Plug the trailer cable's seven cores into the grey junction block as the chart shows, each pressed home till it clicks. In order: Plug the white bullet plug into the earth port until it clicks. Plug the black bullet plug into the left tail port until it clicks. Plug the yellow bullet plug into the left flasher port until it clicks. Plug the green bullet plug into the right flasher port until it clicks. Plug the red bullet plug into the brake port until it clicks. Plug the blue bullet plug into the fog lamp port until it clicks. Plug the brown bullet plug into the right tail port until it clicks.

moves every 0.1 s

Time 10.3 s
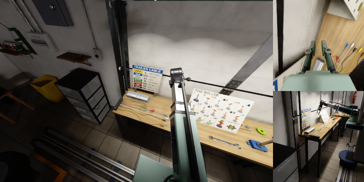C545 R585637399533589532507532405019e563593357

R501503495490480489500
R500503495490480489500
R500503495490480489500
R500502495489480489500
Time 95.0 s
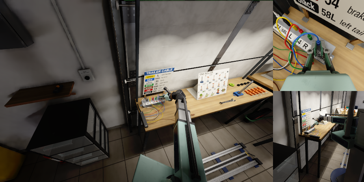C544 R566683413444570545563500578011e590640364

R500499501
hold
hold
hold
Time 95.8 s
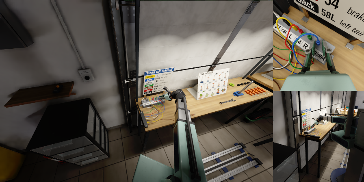C544 R566683413445571544563501578020e590639365

R501498499
R502496498
R506492496502500498500
R510488493505500495500
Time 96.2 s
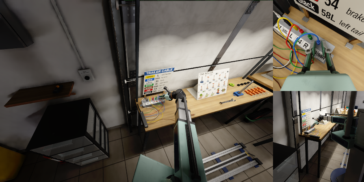C544 R567682413445571544563500578019e590638364

R516485489508500490500
R521483486510500484500
R527483485512499480500
R531485484512498478500
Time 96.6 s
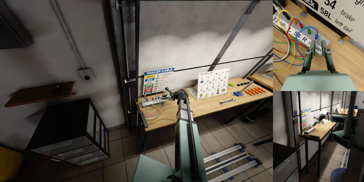C544 R573677409455573551561483577019e590633356

R534488484511498476500
R536490484509498475500
R536493483507498475500
R537495483506497475500
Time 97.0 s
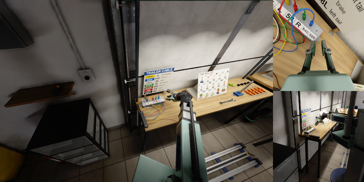C544 R584673404474577559551459576019e590628347

R537497482504497474500
R536499482503496474500
R535501481501496474500
R534502479499496474500
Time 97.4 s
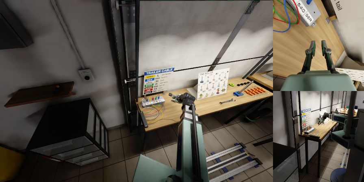C544 R596672398494579561534444575019e590627340

R533503477497496474500
R532504476496496474500
R531506474494496474500
R529507473493496475500
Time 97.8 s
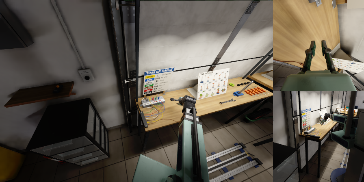C544 R606674390514580558513440579019e589627334

R528507472491496475500
R527508471490496476500
R525509470488496476500
R524511469487496477500
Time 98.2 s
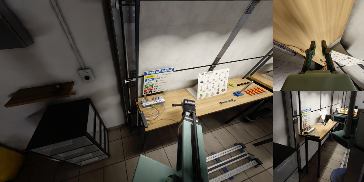C544 R615676381533579551494448585019e587629328

R523511469485496478500
R521512471484497479500
R520512474482497481500
R518513478481497482500
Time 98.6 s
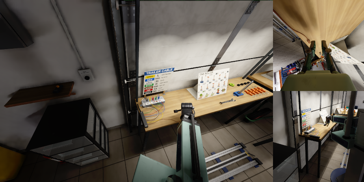C544 R622680371550577540479466592019e585633326

R516512484480498483500
R514512489481498485500
R511510495483499488500
R508506498486499492500
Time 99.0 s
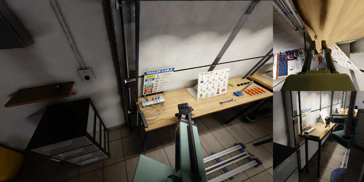C544 R627684367562574525473490596019e583638329

R504504499490500495500
R502503500
R501502500498500499500
hold
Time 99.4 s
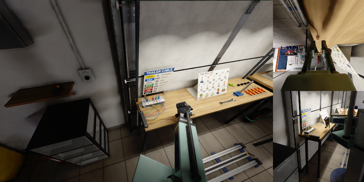C544 R628685367565573519473500596019e583639333

hold
hold
R508502502500501500500
R516505504500503500500
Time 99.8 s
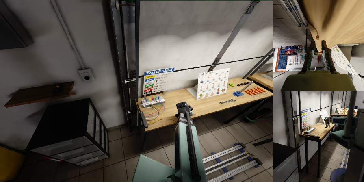C544 R629685367565573519473500596019e584639333

R524511506500505500500
R527516506500506500500
R523519505
R517519504
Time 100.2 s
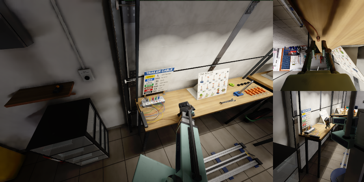C544 R637690369566573515478500598019e590643337

R510515502
R505510501
R502506501
hold
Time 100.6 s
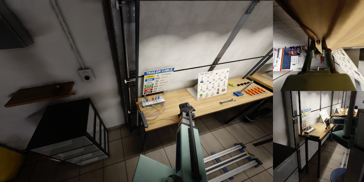C544 R639694369566573515478500598019e592647338

hold
R500501500
R500501500500500500481
hold
hold
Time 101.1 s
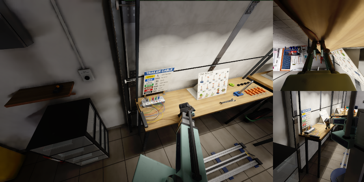C544 R639694369567573515478500598011e592647338

hold
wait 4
R500497500502500501500
R499492500504500502500
R496484501509501504500
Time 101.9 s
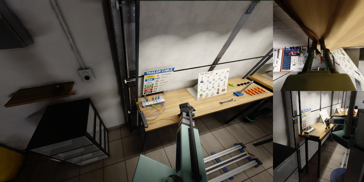C544 R639693369566574516478498598011e592646338

R493478502513501507500
R487473506517501510500
R482471509519501512500
R477471513520502514500
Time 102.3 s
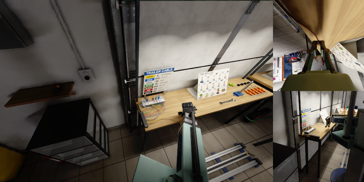C544 R636686371559576528481480596011e592638333

R473472516520502515500
R470475518519503517500
R468477520518503518500
R467480521516503520500
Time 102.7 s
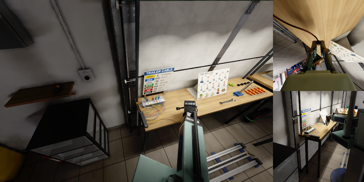C544 R626677376546578542490457590011e590631329

R467482522515503521500
R467484522514503522500
R467486522513503522500
R466487523511503523500
